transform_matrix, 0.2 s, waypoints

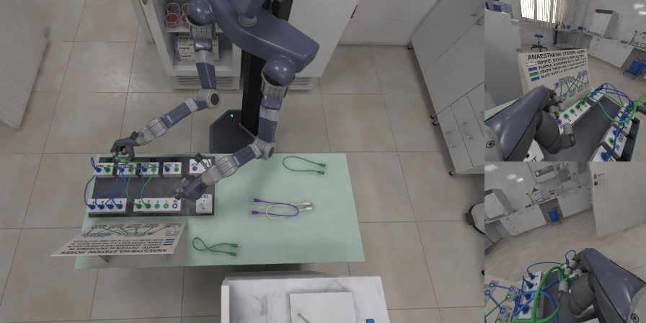R 721 -87 926, 77 24 -59, 30 -95 0, 2, tips 19 33 107, 19 56 109, 6 45 62, -10 43 56, -22 42 51. L 619 188 955, 25 -69 -68, -94 -33 -1, 14, tips 18 -26 107, 18 -67 108, 7 -43 74, -10 -40 66, -22 -39 60. Base. Camera 676 531 1963, -29 -21 -93, -68 73 4
right matrix: 0.565 0.297 0.770 0.721 0.173 -0.955 0.242 -0.087 0.807 -0.003 -0.591 0.926; gripper: 0.002; thumb: 0.019 0.033 0.107; index: 0.019 0.056 0.109; middle: 0.006 0.045 0.062; ring: -0.010 0.043 0.056; little: -0.022 0.042 0.051
left matrix: 0.224 -0.943 0.246 0.619 -0.647 -0.332 -0.687 0.188 0.729 -0.006 -0.684 0.955; gripper: 0.014; thumb: 0.018 -0.026 0.107; index: 0.018 -0.067 0.108; middle: 0.007 -0.043 0.074; ring: -0.010 -0.040 0.066; little: -0.022 -0.039 0.060
base: 0.000 0.000 0.000

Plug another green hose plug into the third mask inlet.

right matrix: 0.587 0.263 0.766 0.723 0.157 -0.965 0.211 -0.089 0.794 -0.004 -0.607 0.893; gripper: 0.000; thumb: 0.019 0.049 0.100; index: 0.023 0.038 0.094
left matrix: 0.199 -0.954 0.224 0.574 -0.639 -0.299 -0.708 0.205 0.743 -0.003 -0.669 0.973; thumb: 0.017 -0.026 0.107; ring: -0.010 -0.041 0.066; little: -0.021 -0.039 0.060
